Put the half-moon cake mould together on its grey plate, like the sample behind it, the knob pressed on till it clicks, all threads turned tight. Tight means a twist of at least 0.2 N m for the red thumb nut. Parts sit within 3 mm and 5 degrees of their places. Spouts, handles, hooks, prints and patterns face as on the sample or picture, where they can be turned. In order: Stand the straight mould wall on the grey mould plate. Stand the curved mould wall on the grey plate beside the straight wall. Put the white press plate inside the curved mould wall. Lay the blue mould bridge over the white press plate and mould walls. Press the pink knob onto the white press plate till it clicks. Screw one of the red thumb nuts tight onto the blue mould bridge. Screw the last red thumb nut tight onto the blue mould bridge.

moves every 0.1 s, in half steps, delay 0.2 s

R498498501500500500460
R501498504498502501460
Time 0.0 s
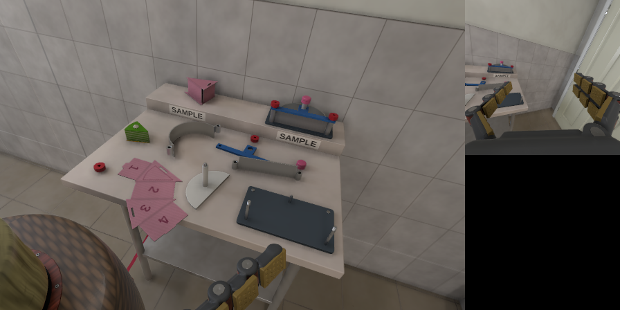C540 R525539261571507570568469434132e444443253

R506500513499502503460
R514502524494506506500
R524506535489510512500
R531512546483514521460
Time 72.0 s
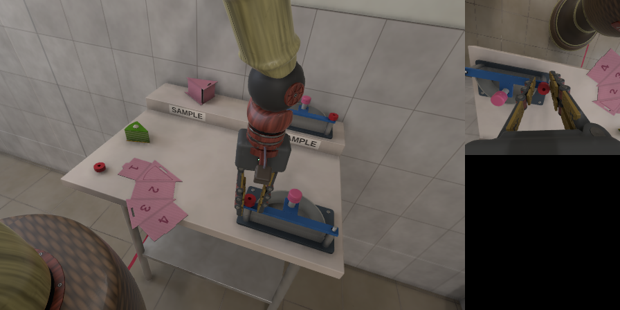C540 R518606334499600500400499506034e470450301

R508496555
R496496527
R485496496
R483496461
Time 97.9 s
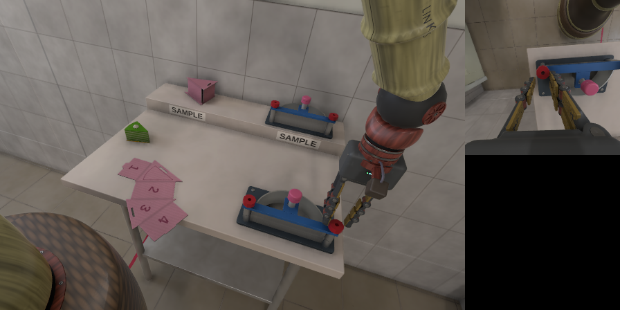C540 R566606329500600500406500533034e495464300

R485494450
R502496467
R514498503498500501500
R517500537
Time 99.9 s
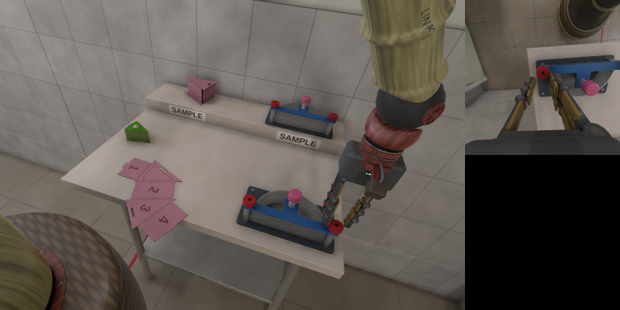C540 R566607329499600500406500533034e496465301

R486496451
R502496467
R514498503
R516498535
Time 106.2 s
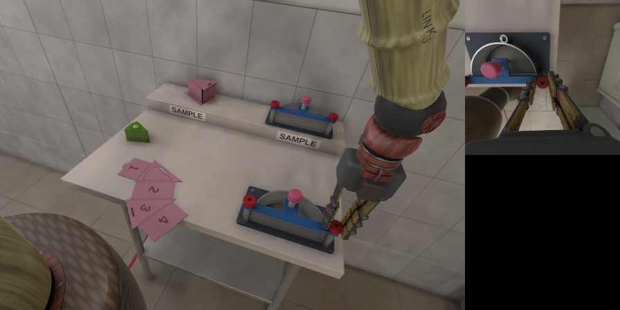C540 R564607325500600500594500467027e494464298

R494496499500576500500
R494496499500564500500
R498496501500544500500
R497496499500524500500
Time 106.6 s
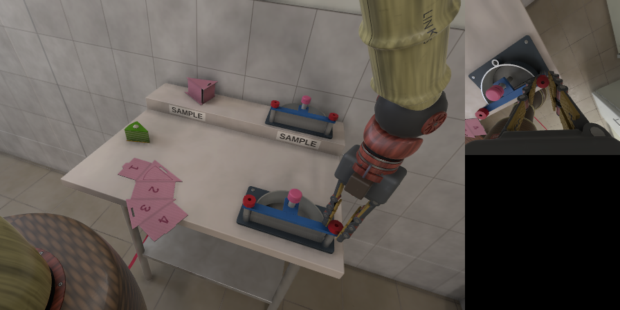C540 R564607324500600500563500422027e494464298

hold
R496496501500504500500
hold
hold
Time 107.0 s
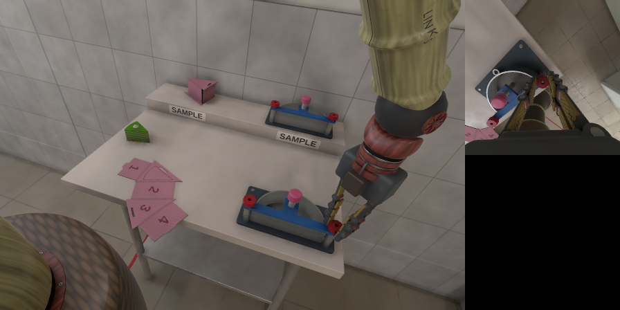C540 R564607324500600500555500416026e494464298

hold
hold
hold
R496496501500502500513
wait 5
R499496498
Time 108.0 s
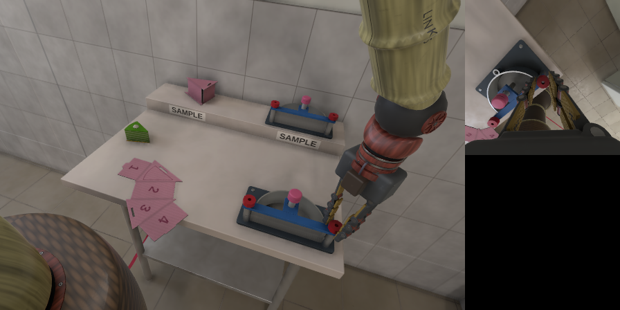C540 R564607325500600500554500416033e494464298

hold
hold
hold
R497484499
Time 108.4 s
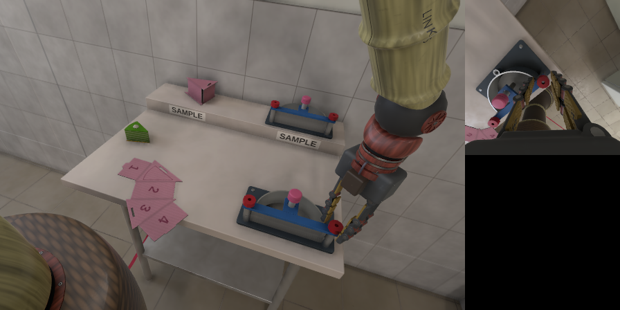C540 R564607325500600500554500416040e494464298

R497468499
R496442498
R495422496
R490410492
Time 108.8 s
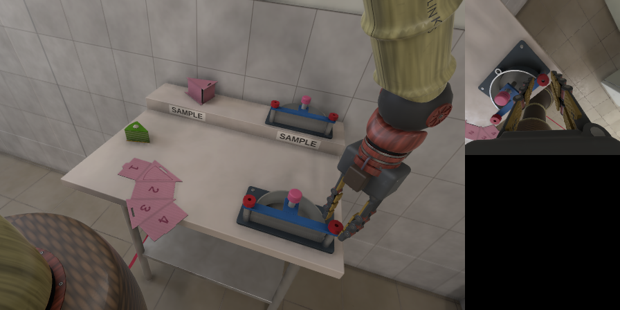C540 R564602324500600500554500416040e491461297

R483410485
R472412476
R464414469
R458426463
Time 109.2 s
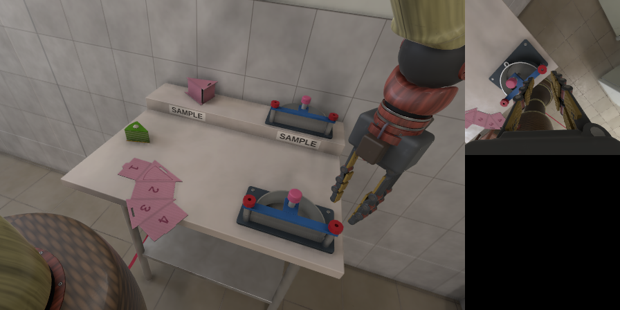C540 R561584322500600500554500416040e481452292

R460440462
R468458471
R480474482
R490488492
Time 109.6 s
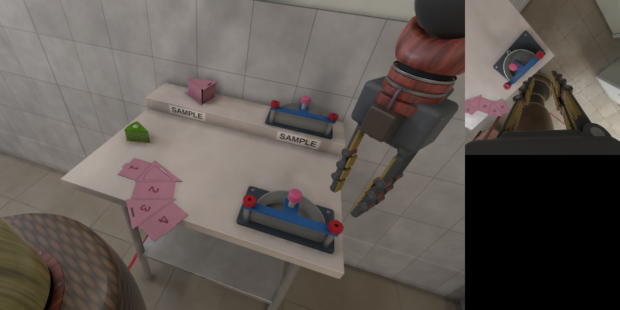C540 R554572315500600500554500416040e471446288

hold
hold
hold
hold
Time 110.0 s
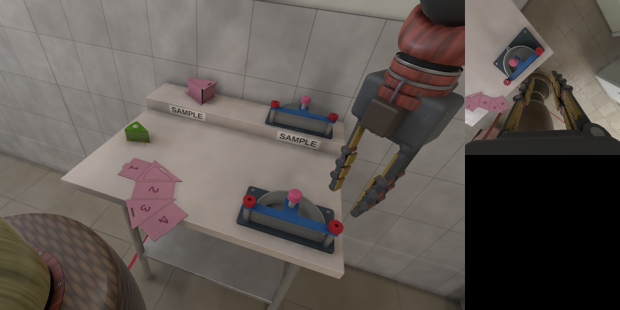C540 R553570314500600500554500416040e468444286

hold
R496496498
hold
hold
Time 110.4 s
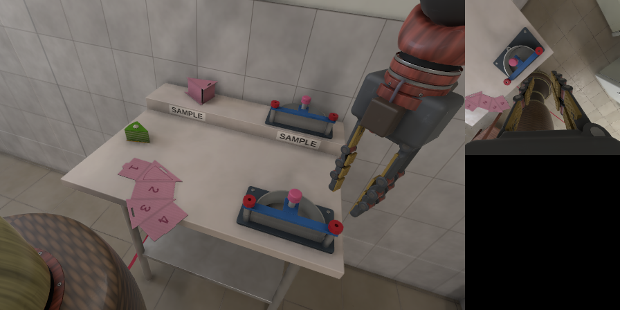C540 R552570314500600500554500416040e468444286

hold
hold
hold
hold
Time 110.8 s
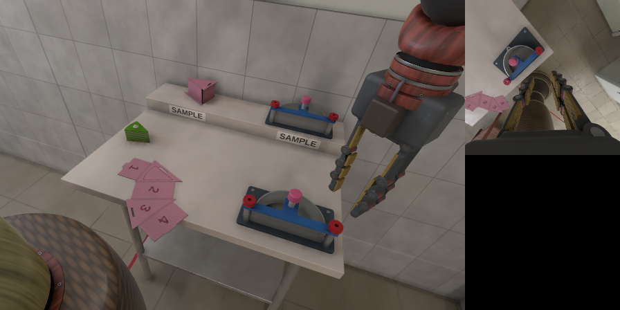C540 R552570313500600500554500416040e468444286

done
